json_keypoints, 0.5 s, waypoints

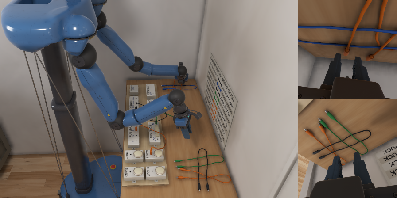R 542 -282 192, 30 -7 -95, 42 91 6, 25. L 632 434 41, 16 63 -76, -97 26 1, 25. Base. Camera 308 -1150 1059, 4 80 -60, 100 -4 1
{"right": {"points": [506.3, -273.5, 306.4, 532.9, -302.7, 190.8, 551.8, -261.4, 193.7]}, "left": {"points": [612.6, 358.4, 133.0, 609.9, 439.4, 41.6, 653.9, 427.8, 41.3]}, "base": [0.0, 0.0, 0.000]}

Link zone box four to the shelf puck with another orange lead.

{"right": {"points": [506.3, -274.6, 306.1, 532.8, -303.7, 190.5, 551.7, -262.4, 193.4]}, "left": {"points": [618.9, 374.3, 109.8, 617.1, 454.7, 17.9, 661.0, 442.8, 17.9]}, "base": [0.0, -0.1, 0.000]}
